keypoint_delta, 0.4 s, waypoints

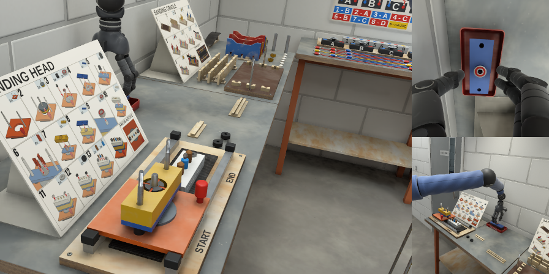R -246 434 1147, 0 100 0, 96 0 -28, 67, tips 0 -45 176, 15 44 178, -15 44 178. Base. Camera 521, 4 44 90, 99 -10 0

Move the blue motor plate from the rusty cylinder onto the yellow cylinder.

R500536500495499500504499499t500500500i500501500m500500500 B500500500
